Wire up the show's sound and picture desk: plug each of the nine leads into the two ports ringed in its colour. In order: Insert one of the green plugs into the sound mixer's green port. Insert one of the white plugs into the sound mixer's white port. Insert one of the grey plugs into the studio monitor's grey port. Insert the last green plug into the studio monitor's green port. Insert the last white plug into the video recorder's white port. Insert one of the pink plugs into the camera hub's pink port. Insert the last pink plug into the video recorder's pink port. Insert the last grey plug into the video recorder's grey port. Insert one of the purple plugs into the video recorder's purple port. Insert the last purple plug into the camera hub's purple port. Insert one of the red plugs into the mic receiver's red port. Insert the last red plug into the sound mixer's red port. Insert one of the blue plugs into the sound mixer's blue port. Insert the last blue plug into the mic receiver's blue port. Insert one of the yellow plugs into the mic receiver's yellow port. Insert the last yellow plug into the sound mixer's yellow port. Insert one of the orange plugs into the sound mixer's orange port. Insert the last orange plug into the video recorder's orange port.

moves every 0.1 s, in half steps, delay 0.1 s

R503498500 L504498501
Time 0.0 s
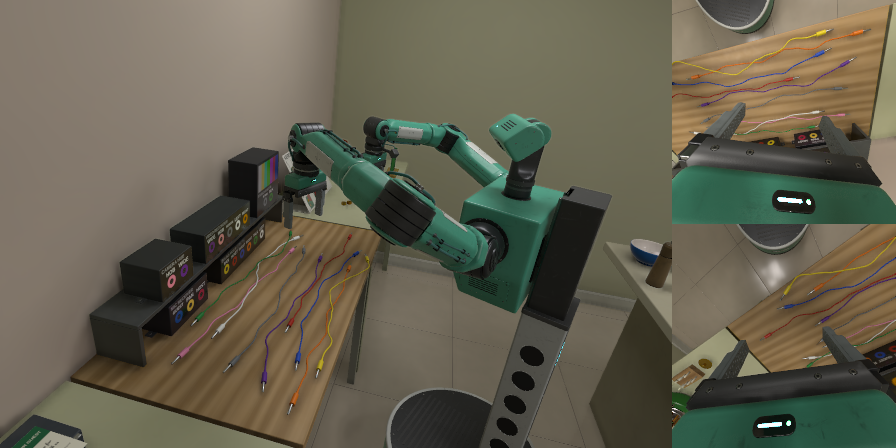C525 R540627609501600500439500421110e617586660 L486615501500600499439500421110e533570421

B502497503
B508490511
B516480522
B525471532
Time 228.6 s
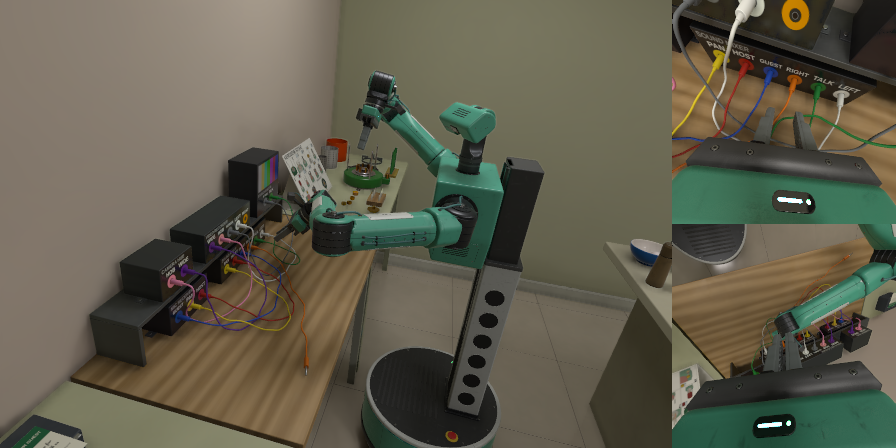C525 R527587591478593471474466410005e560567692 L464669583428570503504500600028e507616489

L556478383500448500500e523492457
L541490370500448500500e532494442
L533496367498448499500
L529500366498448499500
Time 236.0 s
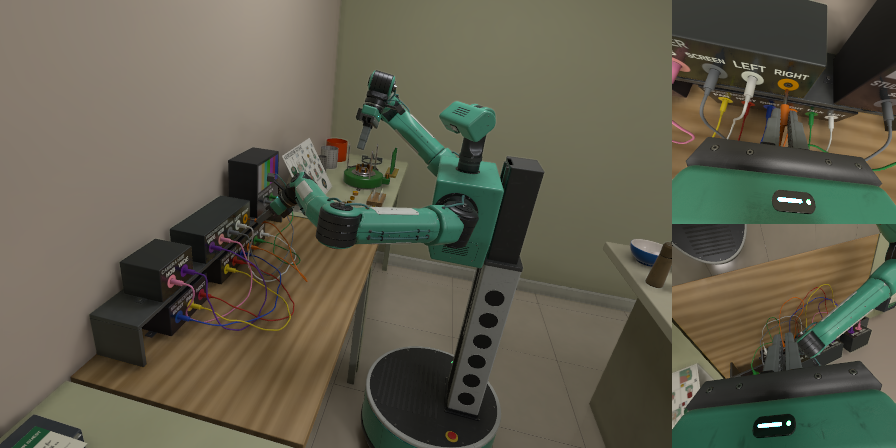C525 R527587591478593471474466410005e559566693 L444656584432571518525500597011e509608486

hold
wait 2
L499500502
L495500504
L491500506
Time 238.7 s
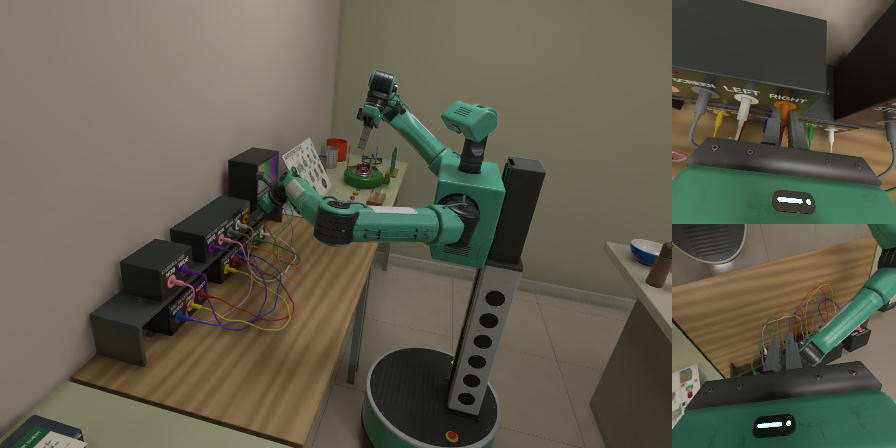C525 R527587591477593471474466410005e559566693 L435656587432571518526500597011e507610491

L510498500
hold
L507498500500500500500
hold
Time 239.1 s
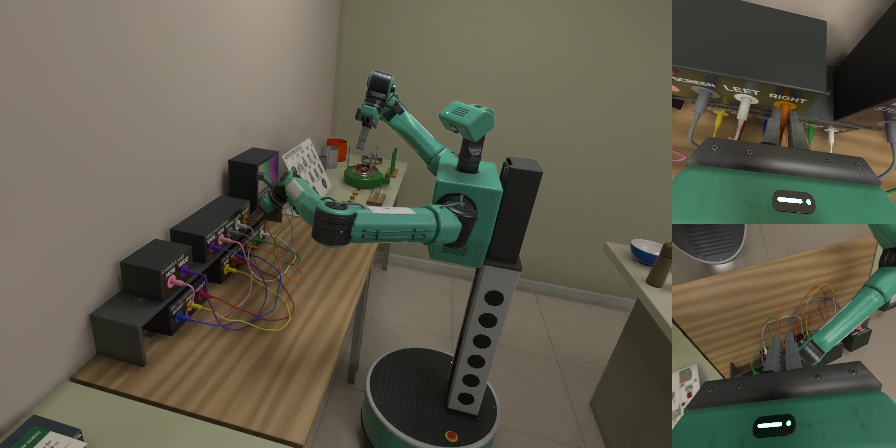C525 R526587591478593471474466410005e559566693 L435656587432571518525500597011e507610491

hold
L504496501
hold
hold
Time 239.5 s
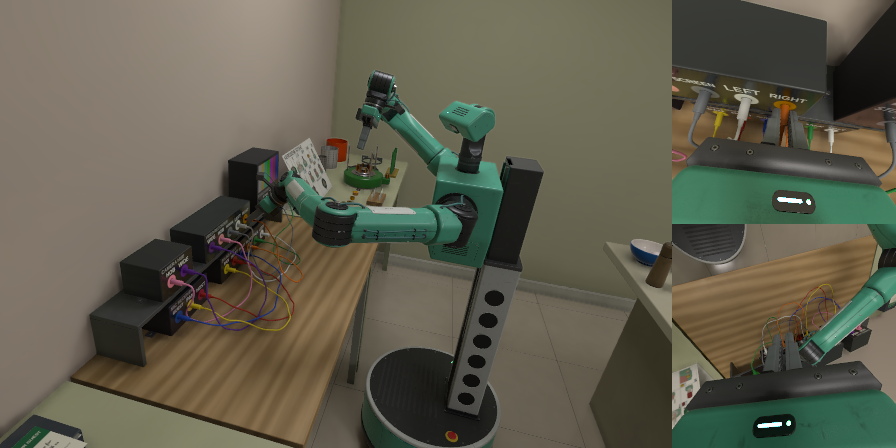C525 R526587591478593471474466410005e559566693 L435656587432571518526500597011e507610491

hold
L504498501
hold
hold
hold
L502498501
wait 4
R503498502500500500523 L502498501500500500517
hold
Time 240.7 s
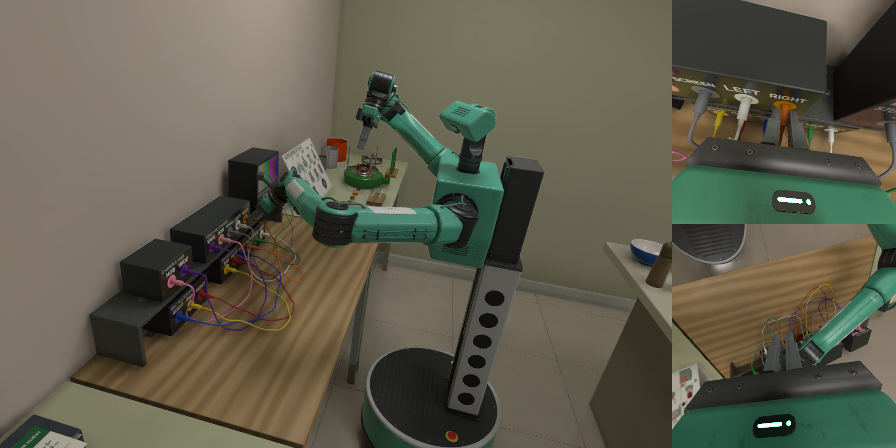C525 R527587591478593471474466410007e559566693 L435656587432571518526500597013e507610491

hold
hold
L511494498
L525488496
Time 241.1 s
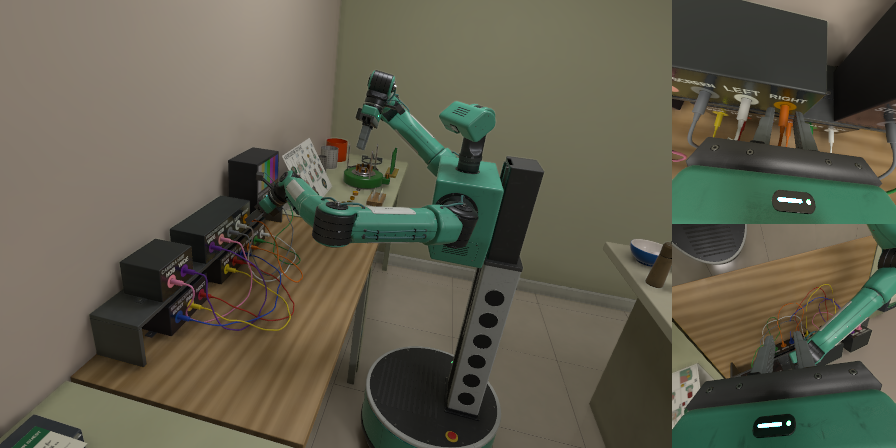C525 R526587591478593471474466410028e559566693 L435656587432571518526500597028e507610490

L550482489
L580480481
R504498501500500500540 L600478473500500503540e526490452
R503498500500500500540 L606478467501500508540e530490450
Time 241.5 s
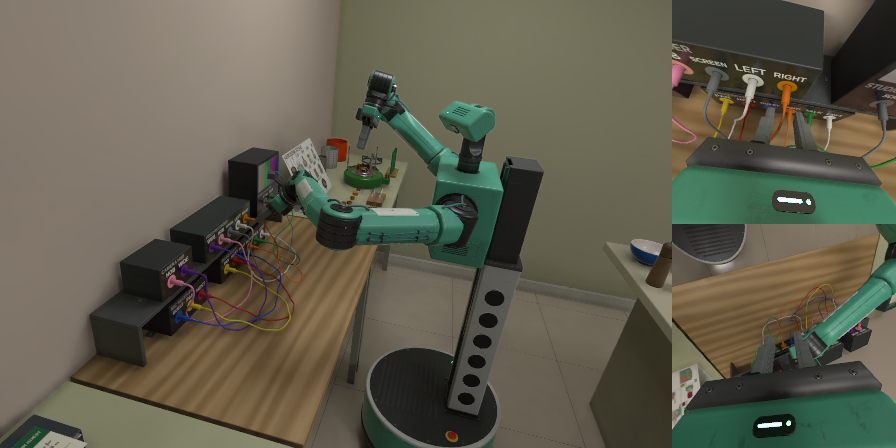C525 R527587591478593471474466410032e559566693 L450652583431570518526500597028e511608483

R502498501500500500538 L604474461502500511540e535496444
R502500501 L598464452502500514540e541500438
R503500502 L589452448504500515540e548494436
L577446449504500515540
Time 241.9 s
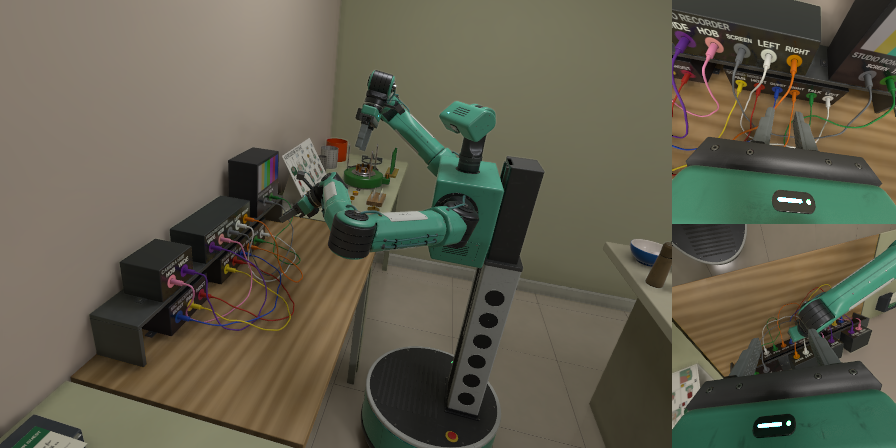C525 R526587591478593471474466410070e559566692 L470645573425562520526500597050e520607470

L563450456504498512520
L547460465503500510500
L532472476501500506500
L518482488
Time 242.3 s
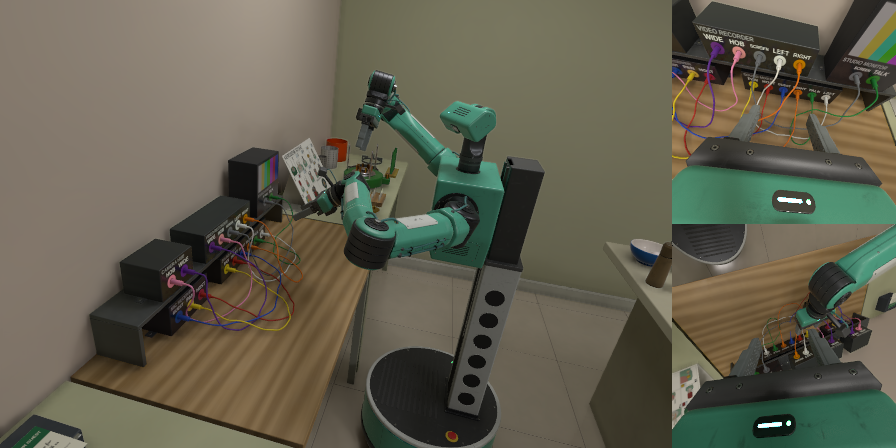C525 R527587591478593471474466410070e559566693 L480637565420556521526500597070e528607461

L510490497499500502500
hold
hold
hold
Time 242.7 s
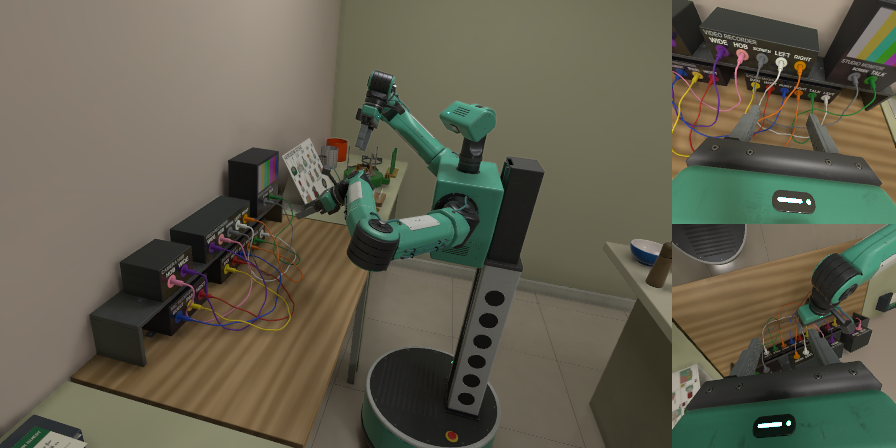C525 R526587591478593471474466410070e559566693 L481636565420556521526500597070e528607461

hold
hold
hold
hold
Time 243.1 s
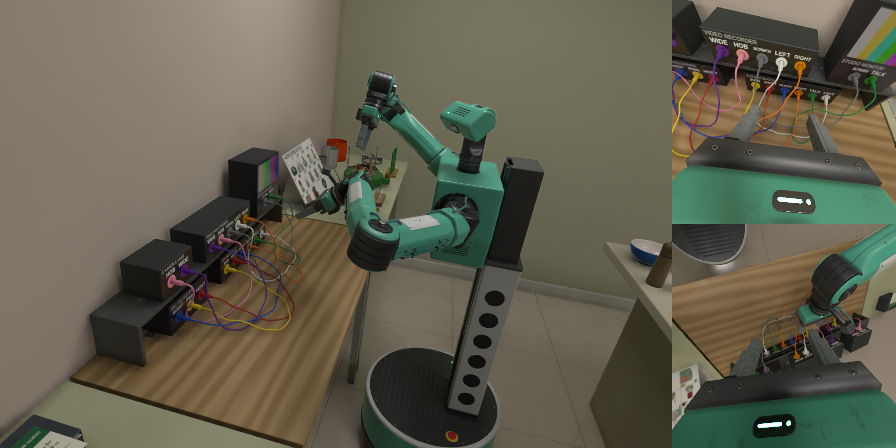C525 R527587591478593471474466410070e559566693 L481636565420556521526500597070e528607461

hold
hold
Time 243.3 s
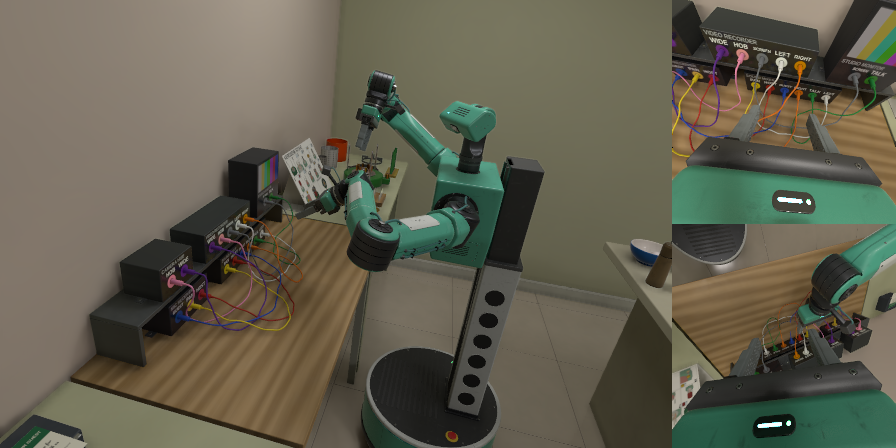C525 R527587591478593471474466410070e559566693 L481636565420556521526500597070e528607461

hold
hold
hold
L502498501
done
